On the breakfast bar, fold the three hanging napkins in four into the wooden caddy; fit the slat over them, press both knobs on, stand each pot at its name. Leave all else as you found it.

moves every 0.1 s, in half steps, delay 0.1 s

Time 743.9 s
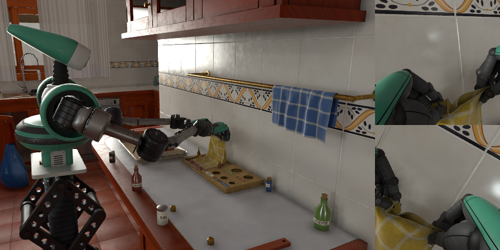C514 R544610629537579549565440547000t517546625i522557627m507552626r487547622l472549609e469586520 L534612651563563456424560476000t518448620i521438627m504451622r487450622l473449609e404589649

R514528510504500494500 L514528510521494499500
R505524507505498496500 L507524506521492499500
R490520502505494496500 L494516502519494499500
R476514494504490494500 L480512497519496499500e464522528
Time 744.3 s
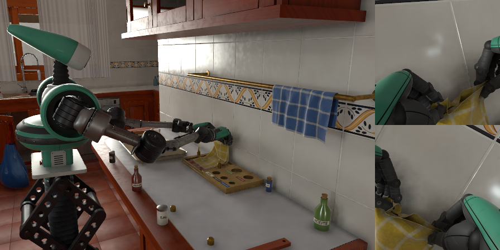C514 R547616632540576551562437546000t517546625i522557627m507552626r487547622l472549609e466589526 L537618654566568467425564482000t518448620i521438627m504451622r487450622l473449609e408588643

R465512487504488494500 L469508492519498499500e451522542
R462512484503486497500 L463510486518500497500e450518542
R464514484502488499500 L465510485515502499500e458510537
R469514486500488500500 L469514486511504502500e467502532
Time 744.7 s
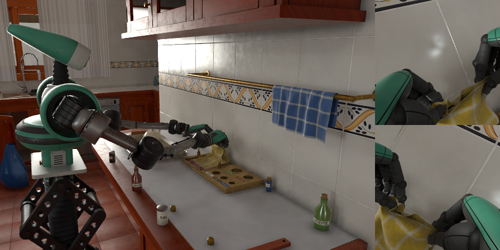C514 R541619630538573556556433549000t517546625i522557627m507552626r487547622l472549609e464593520 L532621653567571478426567489000t518448620i521438627m504451622r487450622l473449609e400593650

R470518488498490501500 L472514489510504503500
R472520487498490501500 L472516489510504503500
R472522487499490503500 L473516491508502504500
R474522488499492503500 L475518490508502504500
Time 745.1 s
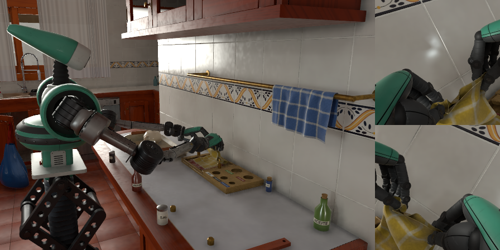C514 R535622628534574558553434553000t517546625i522557627m507552626r487547622l472549609e464595513 L525624650566573482425566496000t518448620i521438627m504451622r487450622l473449609e393593657

R477522489499494503500 L477518489508500504500
R477526489499494503500m498488494 L478522487508500504500
R477526489497494503500 L479524491508498504500
R479526491 L481528490508498504500
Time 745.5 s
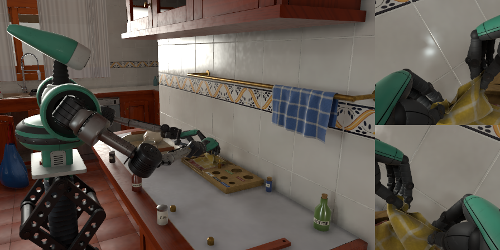C514 R529627626530575559551435556000t517546625i522557627m505552626r487547622l472549609e463596509 L520629648564575486424565500000t518448620i521438627m504451622r487450622l473449609e390588662

R485520495497498503500 L485520495506498504500
R490514497 L490514495
R497504499i497471487 L496504500
hold
